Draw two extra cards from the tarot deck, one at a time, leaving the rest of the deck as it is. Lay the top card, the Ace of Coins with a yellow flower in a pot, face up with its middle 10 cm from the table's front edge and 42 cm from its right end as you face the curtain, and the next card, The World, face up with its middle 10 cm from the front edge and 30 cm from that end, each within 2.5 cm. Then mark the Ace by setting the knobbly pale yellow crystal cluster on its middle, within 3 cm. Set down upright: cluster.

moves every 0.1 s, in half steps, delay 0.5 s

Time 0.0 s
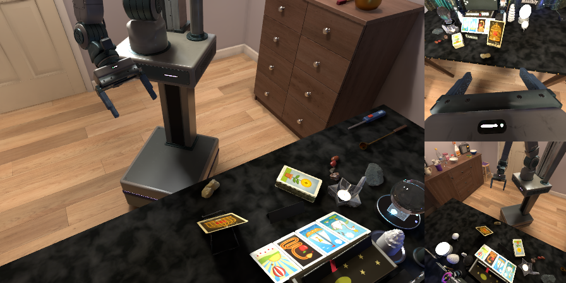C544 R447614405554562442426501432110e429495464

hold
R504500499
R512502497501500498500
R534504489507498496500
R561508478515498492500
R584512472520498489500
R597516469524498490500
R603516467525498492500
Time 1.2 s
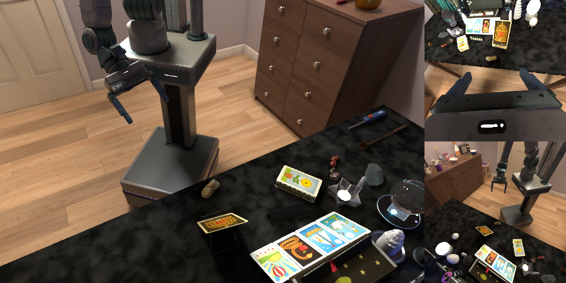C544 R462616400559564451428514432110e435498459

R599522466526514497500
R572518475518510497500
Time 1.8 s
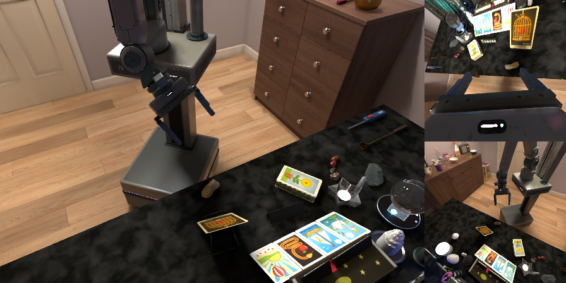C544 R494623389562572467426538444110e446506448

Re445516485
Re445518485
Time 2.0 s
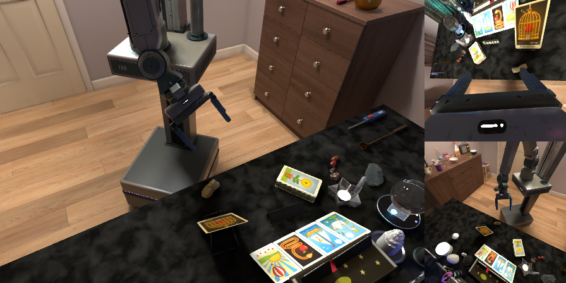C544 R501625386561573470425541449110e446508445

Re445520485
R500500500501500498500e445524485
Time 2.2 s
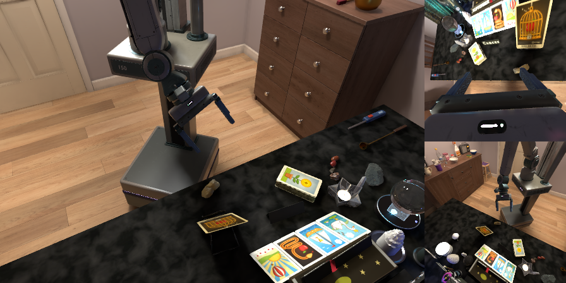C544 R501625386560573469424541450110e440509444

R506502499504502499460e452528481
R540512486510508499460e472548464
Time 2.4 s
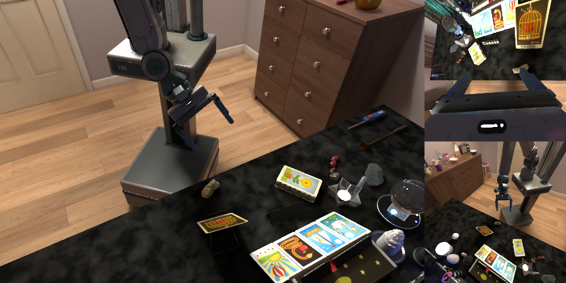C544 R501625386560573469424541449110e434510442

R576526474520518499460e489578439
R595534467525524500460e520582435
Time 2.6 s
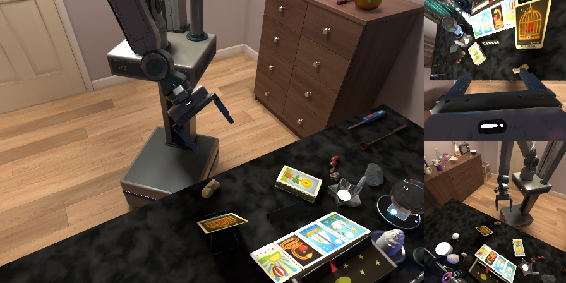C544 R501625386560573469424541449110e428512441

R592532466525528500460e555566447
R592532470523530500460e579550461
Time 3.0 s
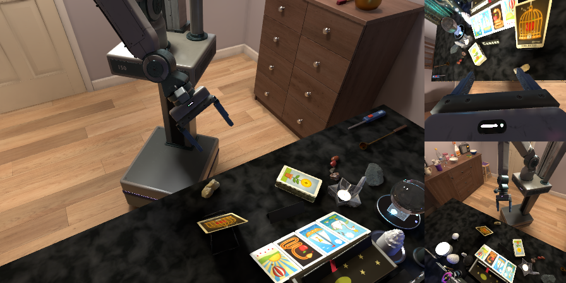C544 R506627384560575470422544455070e421523433

R579532478521532501500
R578530480519532501500
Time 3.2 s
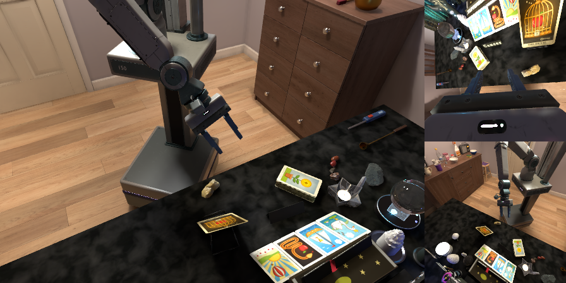C544 R516630380557577472419548467030e425531427

R574532483519532501500
R575532487518532499500
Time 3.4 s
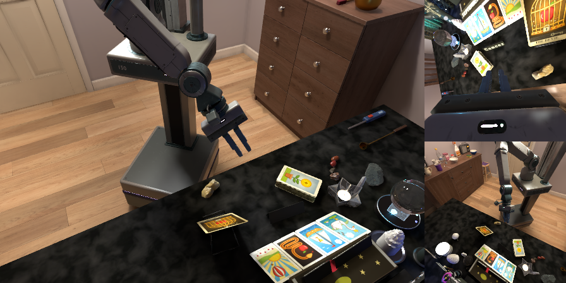C544 R526634376554580473416550480000e434536423

R574532491516534500500
R573530494516534500500
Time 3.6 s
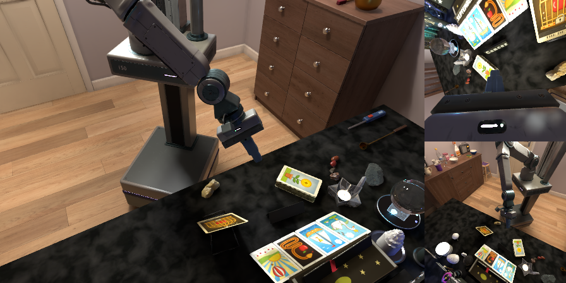C544 R535638374551582474414551494000e443541421

R569528497516530498500
R553524497512524499500
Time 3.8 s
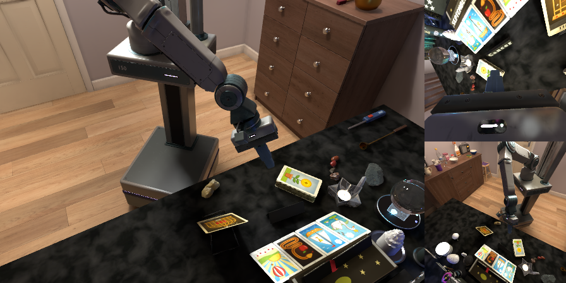C544 R543641371548584474414551508000e452545420

R537516499508518500500
R521506501504510499500
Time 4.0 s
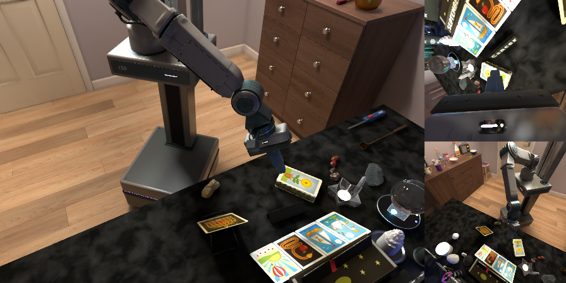C544 R551644370545586475417550522000e461551420

hold
R500500498
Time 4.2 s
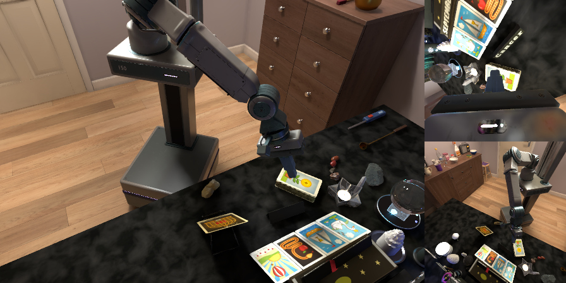C544 R559648369542587475420549536000e469556421

hold
hold
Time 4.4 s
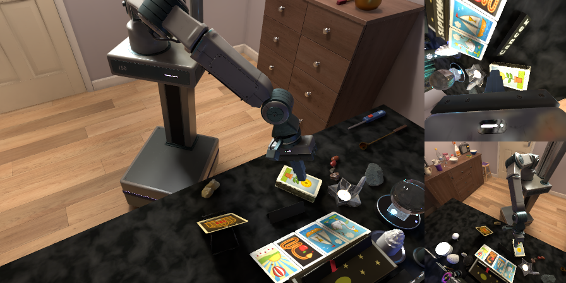C544 R564650369540588475424547544000e474559422

hold
R503506505
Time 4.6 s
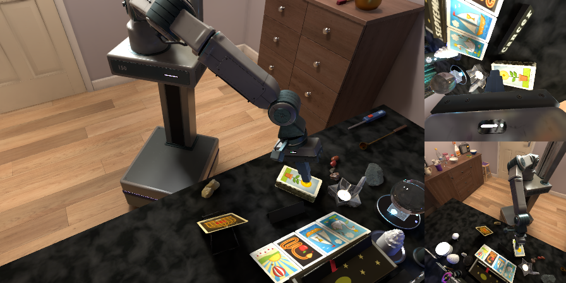C544 R566651369540588475425547547000e475560422

R509516510500498500500
R519532518500496500500
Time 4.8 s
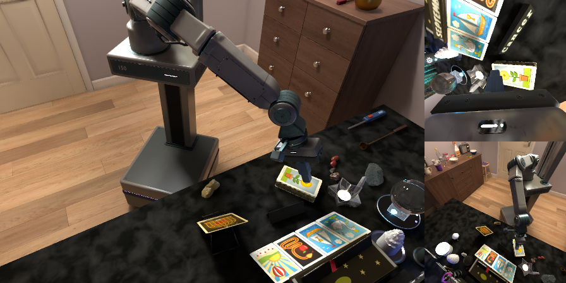C544 R566651368540588475425547547000e475560422

R525542525500496500500
R522542521500496500500
R516534514
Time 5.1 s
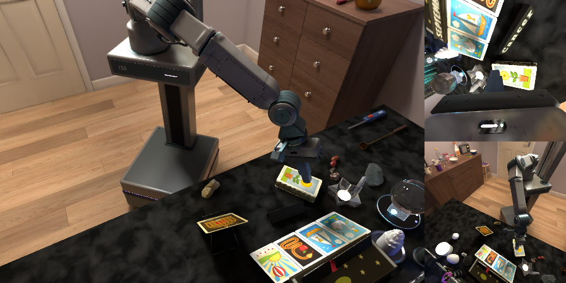C544 R566651368540588475425547547000e475560422

R505520505
R499510502
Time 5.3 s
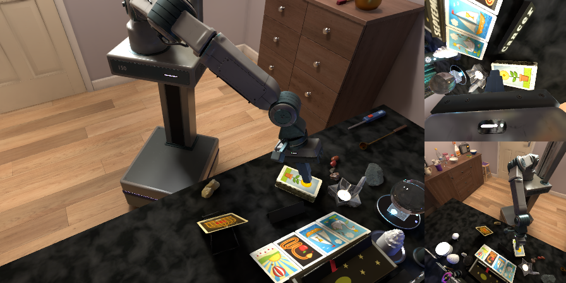C544 R567653370540588476425547546000e477563422

R491506506
R484506510
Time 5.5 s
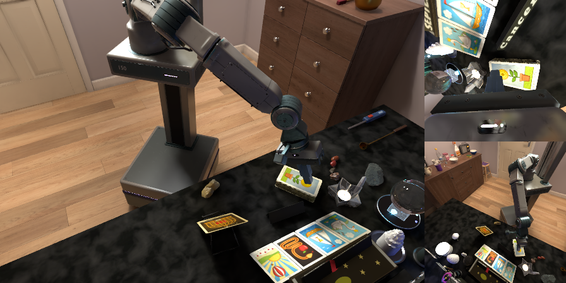C544 R570658372540588476424547545000e479566423

R473506515
R465506517
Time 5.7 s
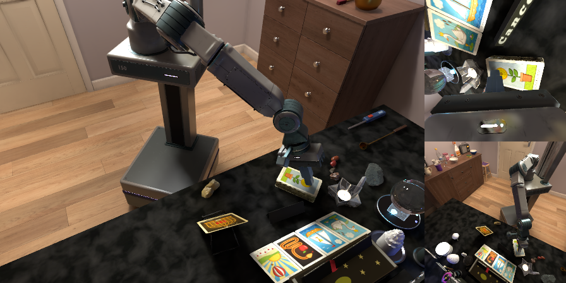C544 R572661373541588477424547544000e480567423

R467504517
R475506515
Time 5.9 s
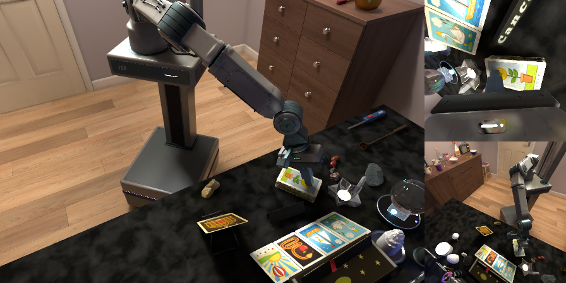C544 R572661374541588476424547544000e480567423

R484504508
R491504504
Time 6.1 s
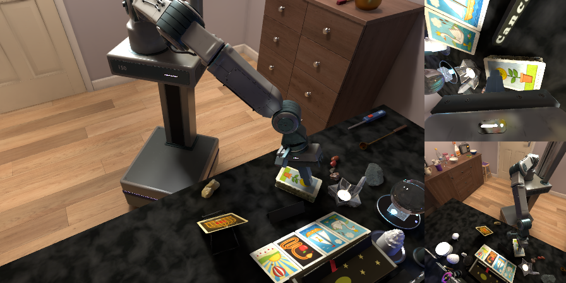C544 R570661375541588476424547544000e479564423

hold
hold
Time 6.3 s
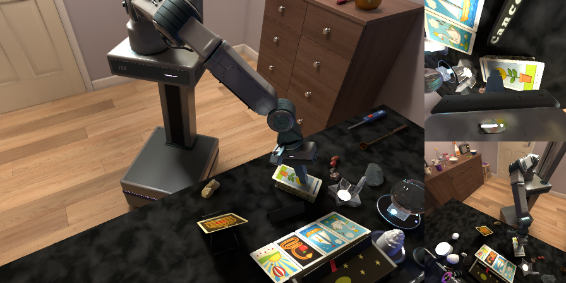C544 R566661377541588476424547544000e477561423

R496496501
R495488503
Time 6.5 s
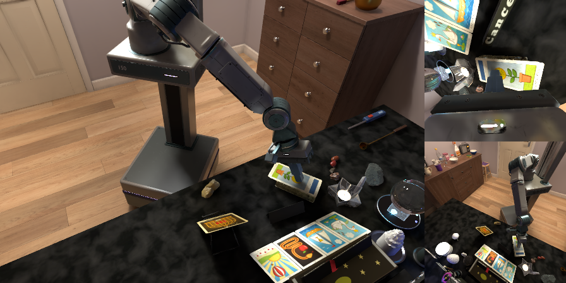C544 R564661378541588476424547544000e476559423

R484484510
R470488518
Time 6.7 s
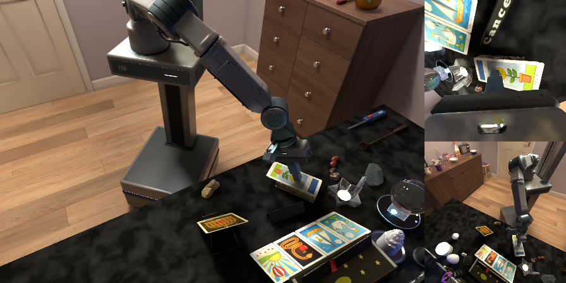C544 R564662378541588476424547544000e476559423

R449494527
R437500537
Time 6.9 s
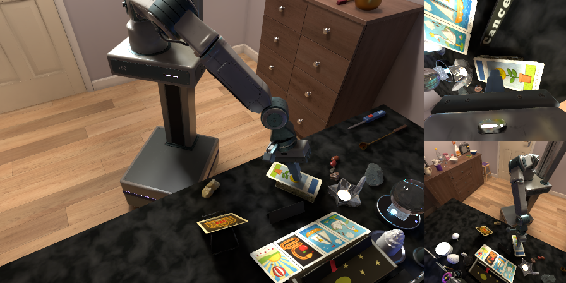C544 R564661378541588477424547544000e476559423

R444506533
R462512522
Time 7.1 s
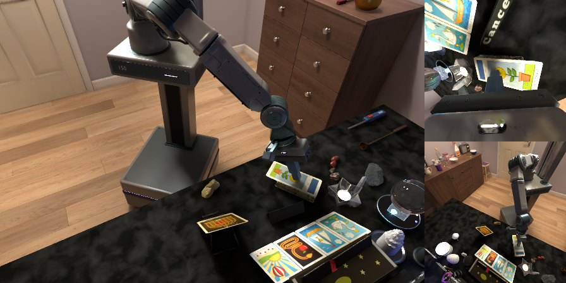C544 R562660379541588477424547544000e475556423

R482516511
R493514504
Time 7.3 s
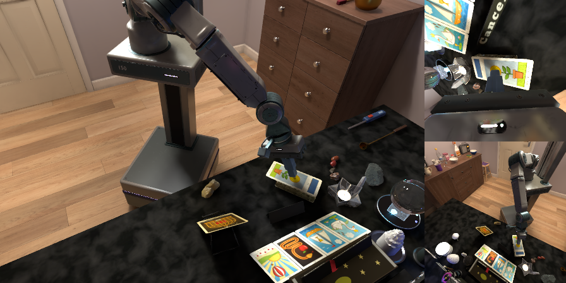C544 R557659382541588477424547544000e473551424

R497508503
R495502503498500500500
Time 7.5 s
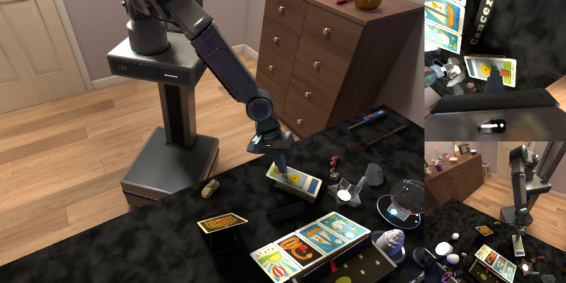C544 R551660386541588477424547545000e473545426

R491498506
R487498507
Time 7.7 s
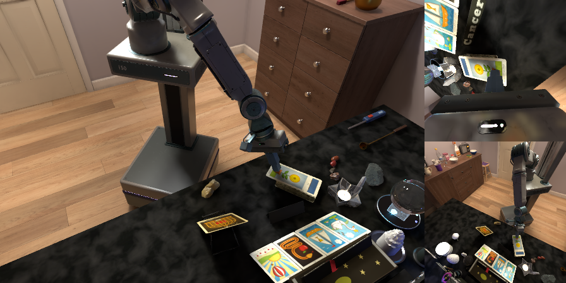C544 R549661387541588477424547545000e474544427

R489498505
R494494501
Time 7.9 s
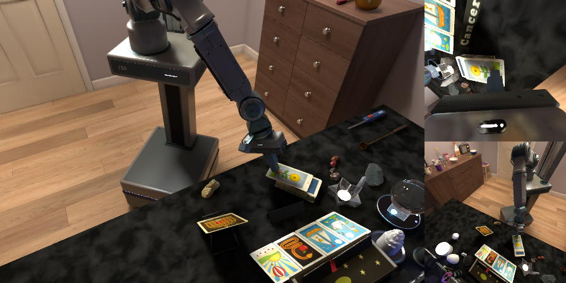C544 R548663388541588477424547545000e474544427

R496486501500500498500
R497482505499500496500
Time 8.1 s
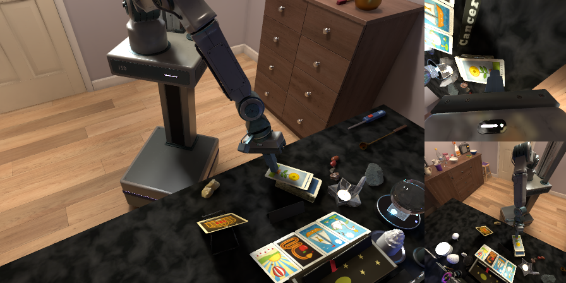C544 R548662388541588476424547544000e476542429

R492494510496500493500e563470554
R494494508493500487500e602470583
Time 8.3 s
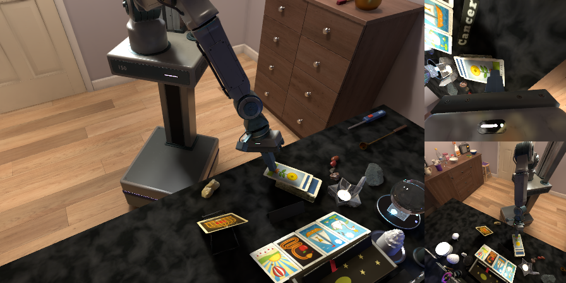C544 R546662389541588476424547544000e477541429

R497486503490500484500e590480578
R492486500489500482520e561494554
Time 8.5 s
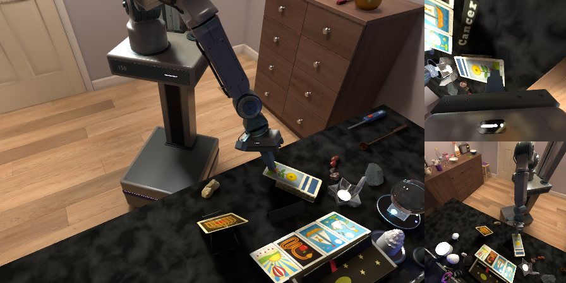C544 R546661389541588476424547544000e476540430

R483496504486500477500
R482500509482500470500
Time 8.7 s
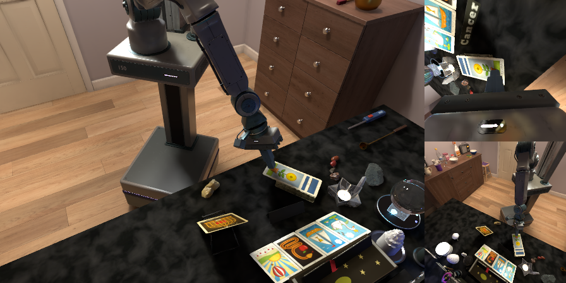C544 R545660390543587475425550544000e482537434

R478500512481500468500
R477500508482500470500
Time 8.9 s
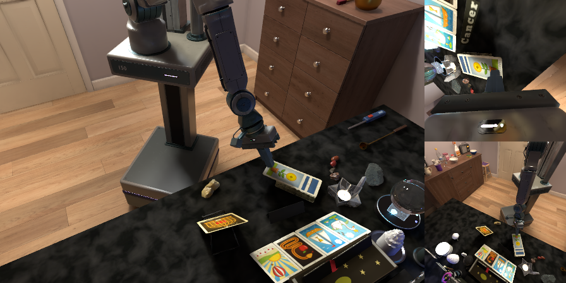C544 R545659391548583473428555542000e492534443

R483502506488500476500
R491500504492500485500
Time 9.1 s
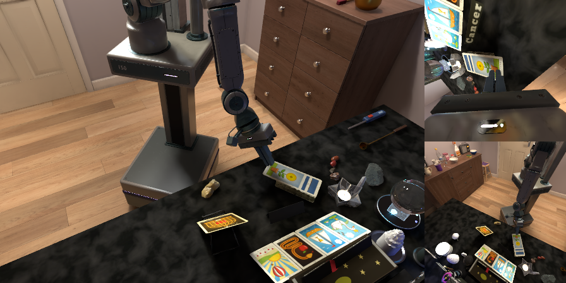C544 R543658391555578469433563539020e497535447

R497500503
hold
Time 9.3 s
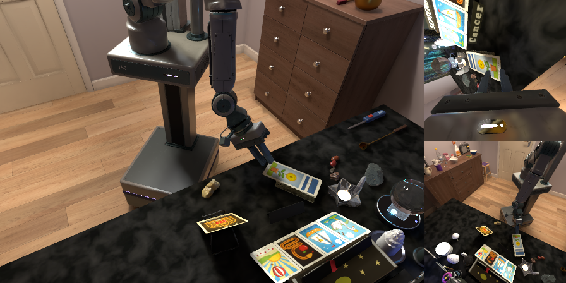C544 R541658392563568463441573534020e500538448

hold
hold
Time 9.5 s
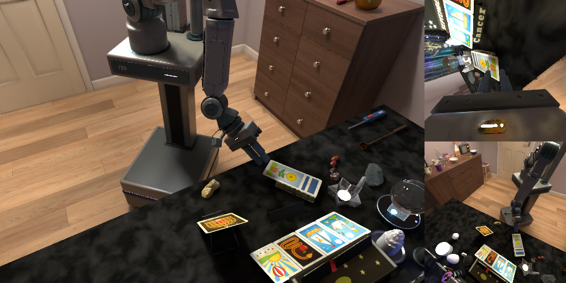C544 R539658393569560460448580530020e500541446

R506506499
R511512495
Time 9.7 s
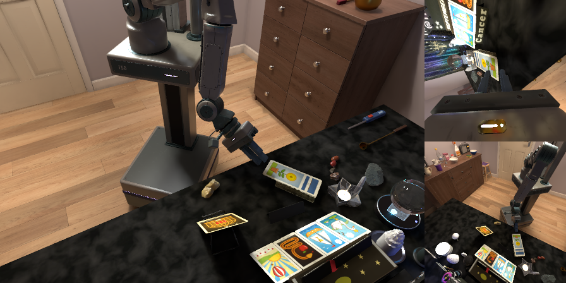C544 R539658393571558459450582529020e500542446

R521522493
R528526489e516532500
R528522489
